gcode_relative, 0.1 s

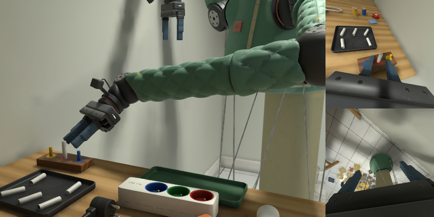R 440 -64 1121, 0 0 -100, 0 -100 0, 110. L 871 245 862, 80 23 -56, 28 -96 1, 34. Camera 992 1055 1117, -41 -89 -21, -91 42 0

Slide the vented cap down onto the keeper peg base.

T2 G91 G1 X-11.5 Y-3.4 Z20.4 A0.3 B0.4 C-0.1 S70.0
